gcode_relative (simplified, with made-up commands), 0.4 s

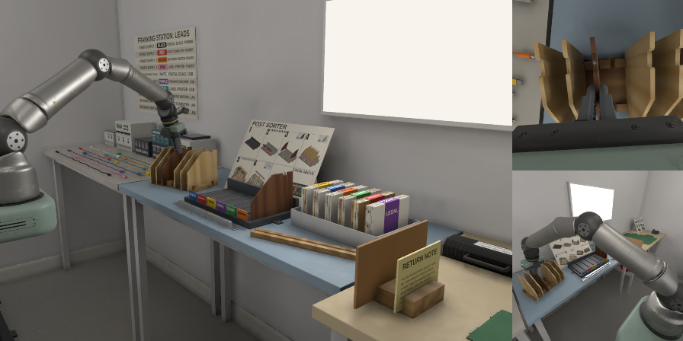R 707 302 938, 28 8 -96, 27 -96 0, 5. Base. Camera -130 -1314 1238, 60 78 -21, 79 -61 0

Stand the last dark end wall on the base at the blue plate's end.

G91 G1 X-0.5 Y-0.1 Z17.2 A0.0 B0.0 C0.0 S0.0
